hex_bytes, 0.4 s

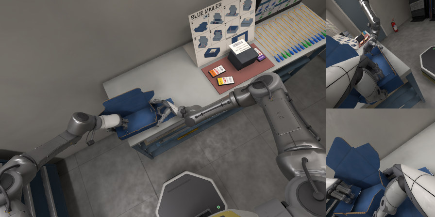R -118 873 311, -89 26 -38, -37 10 92, 104, tips 8 -19 130, 26 125 129, 7 126 134, -10 32 88. L -289 862 229, 0 100 0, -92 0 -40, 31, tips 14 -24 134, 25 -72 134, 6 -72 134, -11 -44 68. Base. Camera 1786, -6 93 36, 100 7 0

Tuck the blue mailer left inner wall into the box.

8008008008008008000008008008008008008008008008008008008007FC7FC7FE800800800E6E7FD8158088027F08098057E780E8037FE7D3800800800
